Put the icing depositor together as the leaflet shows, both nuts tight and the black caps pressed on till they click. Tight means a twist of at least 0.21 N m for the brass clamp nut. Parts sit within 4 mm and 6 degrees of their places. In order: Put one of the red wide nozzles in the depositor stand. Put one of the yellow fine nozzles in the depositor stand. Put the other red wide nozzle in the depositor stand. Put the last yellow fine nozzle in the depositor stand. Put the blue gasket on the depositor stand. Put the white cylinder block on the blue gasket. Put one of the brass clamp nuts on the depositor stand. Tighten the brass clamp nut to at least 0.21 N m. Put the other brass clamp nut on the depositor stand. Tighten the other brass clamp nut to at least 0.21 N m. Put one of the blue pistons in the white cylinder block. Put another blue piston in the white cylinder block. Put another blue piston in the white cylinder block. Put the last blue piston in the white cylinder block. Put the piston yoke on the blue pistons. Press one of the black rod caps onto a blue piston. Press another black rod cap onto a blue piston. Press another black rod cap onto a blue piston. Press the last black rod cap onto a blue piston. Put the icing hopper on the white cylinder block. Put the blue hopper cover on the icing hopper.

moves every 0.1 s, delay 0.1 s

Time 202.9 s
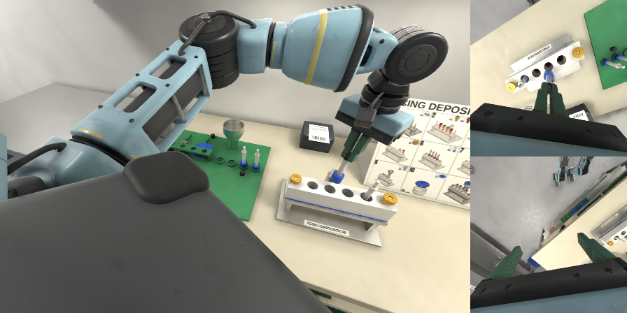C542 R608530218499600500433499575110e590490145 L568577328499600501446499584007e490523342 E548543

L515509490
L506507495
hold
L500500500
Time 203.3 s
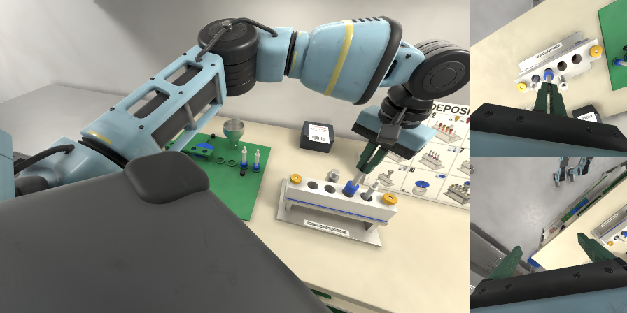C542 R608530219499600501433499575110e591491145 L574580324500600501446499584007e498525338 E548543

hold
hold
L500504501
L500507501
L500507501
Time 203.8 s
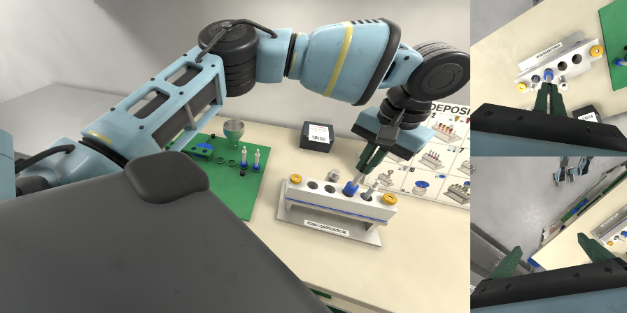C542 R608530219499600501433499575110e591491145 L574581324500600501446499584007e498525338 E548543

L500506500
L500507500
L500508500
L500512500
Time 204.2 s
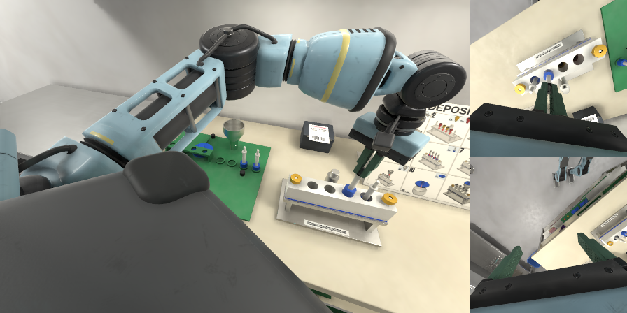C542 R608530219499600501433499575110e591491145 L574584324500600501446499584007e498527338 E548543

L500516500
L500517500
L500514500
L500508500
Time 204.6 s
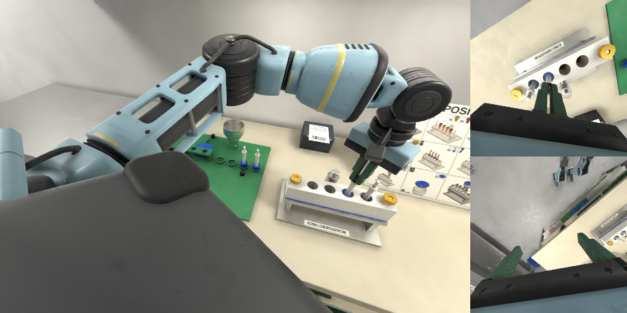C542 R608530219499600501433499575110e591491145 L574591324500600501446499584007e498530339 E548543

L500502500
L500501500
hold
L500501500500500500514
hold
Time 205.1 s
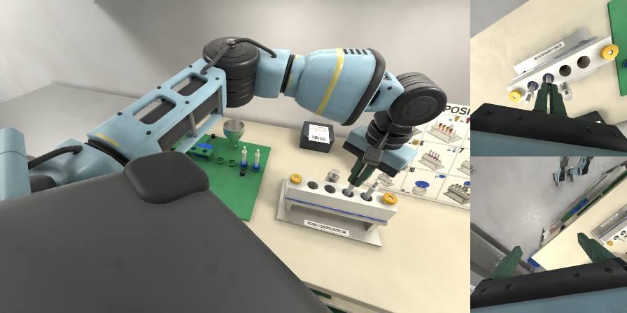C542 R608530219499600501433499575110e591491145 L574592324500600501446499584007e498531339 E548543

hold
hold
hold
hold
L500489500
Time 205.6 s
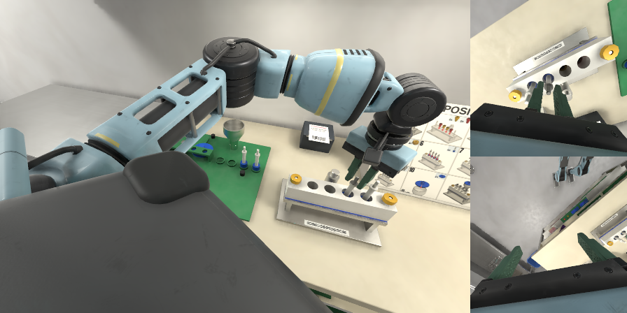C542 R608530219499600501433499575110e591491145 L574592324500600501446499584021e498531340 E548543

L499480501e498487498
L491479507
L481486514
L472496522500499500500
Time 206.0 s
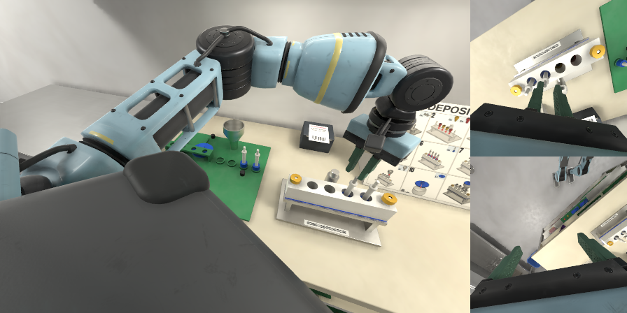C542 R608530219499600501433499575110e590491145 L571585326500600501446499584021e496527340 E548543

L465505528
L462510530e461504518
L461512530500499501504e461504515
L462511530e461507513
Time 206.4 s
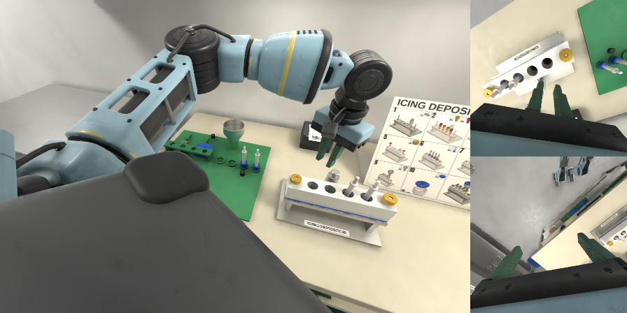C542 R608530218499600501433499575110e591491145 L554588340500600501444499583025e476528349 E548543

L463511530499499500497e461508511
L462512530e461509509
L462511530e462508506
L462511530500499501500e464509504
